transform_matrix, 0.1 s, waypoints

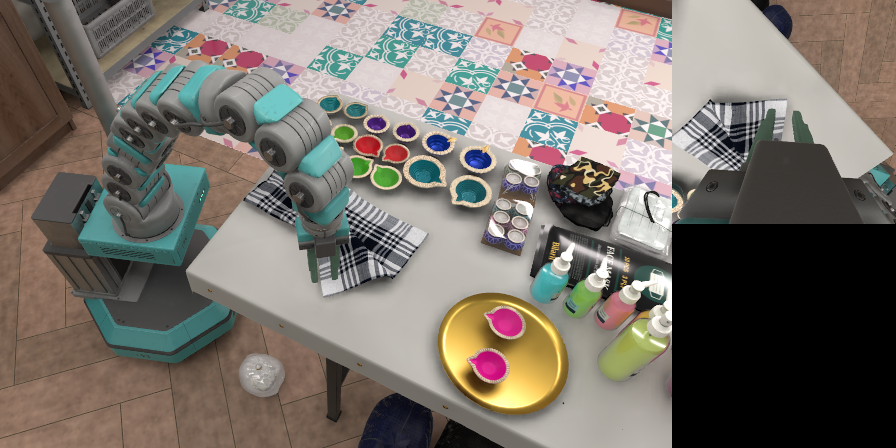R 559 -282 62, 3 -9 -100, -95 -31 0, 24. Camera 642 -753 856, -8 59 -80, 99 14 0
matrix: 0.304 -0.952 0.029 0.559 -0.948 -0.305 -0.086 -0.282 0.091 -0.001 -0.996 0.062; gripper: 0.024

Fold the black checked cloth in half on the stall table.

matrix: 0.304 -0.952 0.028 0.559 -0.948 -0.305 -0.086 -0.283 0.091 -0.001 -0.996 0.062
